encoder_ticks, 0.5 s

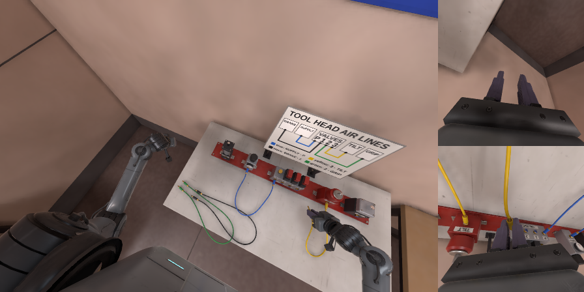R joints -12 39 6 92 -58 -32 36, 404 -409 125, 36 20 -91, -48 88 0, 12. L joints -12 18 15 104 -34 -70 58, 425 435 164, 34 22 -91, -52 86 1, 32. Torso joints 689. Base. Camera 214 25 949, 37 17 -91, 42 -91 0
1907,2495,2115,3097,1389,1688,2455,12,1912,2255,2223,3229,1657,1248,2707,32,689,0,0,2048

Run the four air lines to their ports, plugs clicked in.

1945,2374,2091,3164,1511,1451,2640,0,1912,2255,2223,3229,1656,1247,2707,32,689,0,0,2048
